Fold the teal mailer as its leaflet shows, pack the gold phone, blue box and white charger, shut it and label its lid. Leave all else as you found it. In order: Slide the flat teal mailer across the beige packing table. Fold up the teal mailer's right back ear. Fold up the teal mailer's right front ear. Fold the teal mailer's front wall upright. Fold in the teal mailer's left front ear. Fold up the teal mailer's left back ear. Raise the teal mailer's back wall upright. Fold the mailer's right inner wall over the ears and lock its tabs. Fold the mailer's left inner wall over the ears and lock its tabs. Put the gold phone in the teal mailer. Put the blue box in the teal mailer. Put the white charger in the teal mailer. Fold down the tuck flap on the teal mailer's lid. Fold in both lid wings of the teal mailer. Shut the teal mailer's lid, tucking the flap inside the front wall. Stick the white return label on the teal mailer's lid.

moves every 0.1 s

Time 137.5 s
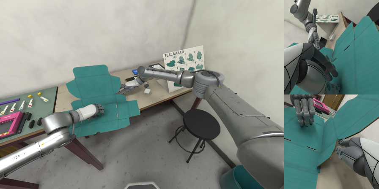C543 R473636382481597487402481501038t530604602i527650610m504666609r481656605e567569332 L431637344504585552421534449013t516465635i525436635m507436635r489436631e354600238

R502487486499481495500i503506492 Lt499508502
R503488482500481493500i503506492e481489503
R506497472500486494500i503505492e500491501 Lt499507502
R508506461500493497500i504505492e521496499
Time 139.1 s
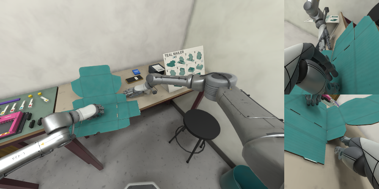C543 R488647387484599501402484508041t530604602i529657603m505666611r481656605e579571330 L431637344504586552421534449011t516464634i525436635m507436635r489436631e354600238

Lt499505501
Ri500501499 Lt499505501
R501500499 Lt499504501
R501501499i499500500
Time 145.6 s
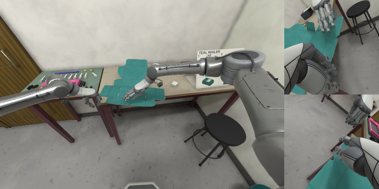C543 R497629369506600501401506484040t530604601i529655604m505666610r481657606e587548329 L423629355500600500415500447010t516463634i525436635m507436635r489436631e353566271

hold
hold
hold
hold
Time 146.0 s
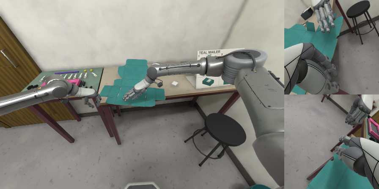C543 R497629369506600501401506484040t530604601i529655604m505666610r481657606e587548329 L423628355500600500415500447010t516463634i525436635m507436635r489436631e353566271

hold
R501500500
hold
R506500497501502501500 L506499503500501500500t499503500i500497500m500497500r500497500
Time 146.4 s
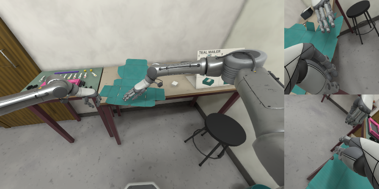C543 R497629368506600501401506485040t530604601i529655604m505666610r481657606e587548329 L423628355500600500415500447011t516463634i525436635m507436635r489436631e353566270

R522505494501509503500 L522501517500503500500t499506500i500494500m500494500r500494500
R537509491502515506500 L537504531500506500500t498509500i500491500m500491500r500491500
R544511490502517508500e546495478 L544505537500507501500t498510500i500490500m500490500r500490500
R544511489502518508500e543494476 L544504537501507501500
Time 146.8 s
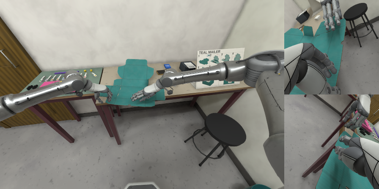C543 R512633365497600503400497507040t530604601i529655604m505666610r481657606e602546322 L438631368500600499411499454032t515473634i525425635m507425635r489425631e362573285

R541510488503518507500 L541504536501507500500
R539510487503517506500 L540504536501507500500
R539510487502517507500 L541504536501507500500
R540512487502517508500 L542504537501507500500
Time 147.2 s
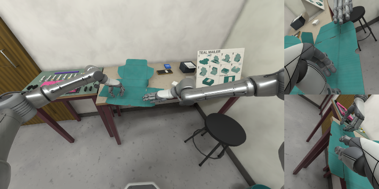C543 R529637361489599509406486532040t530604601i529655604m505666610r481657606e622550308 L456633385500600499407500465036t514475634i525424635m507423635r489423631e380577303

R541512488502517507500 L543504537501507500500
R541511488502517507500 L541505536501506500500
R541511489502518507500 L537508532501506500500
R540512489503518507500 L528511525502505500500
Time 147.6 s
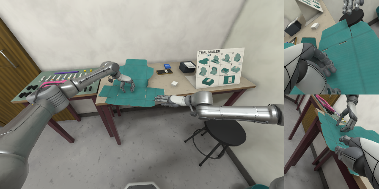C543 R545642356481597515420476554040t530604601i529655604m505666610r481657606e638567286 L473636399500600499403500474036t514475634i525423635m507423635r489423631e404579318

R540516490503518506500 L512515511
R534524492502516505500 L499515500
R517539498502510503500 L495508497501499500500
R497546508 L496505498
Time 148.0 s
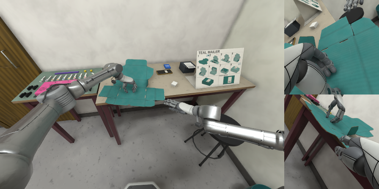C543 R556655355477595522433469567040t530604601i529655604m505666610r481657606e643585268 L474639402500600501403500475035t515474634i525423635m507423635r489423631e411581321

R476535522 Lm499500500
R468515527
R479492516
R494477503 Li500500501
